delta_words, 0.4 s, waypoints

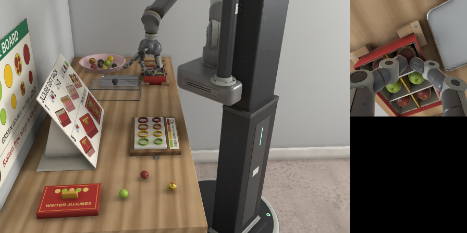R -115 679 1726, -6 100 2, -92 -6 38, 3, tips 0 -14 176, 30 123 159, 0 12 178, -30 125 157. Base. Camera 738, 1 47 88, 100 -2 0

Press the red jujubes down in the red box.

R up 10 away 1 open 1t500499500i500503497m500501500r500501499 B500500500
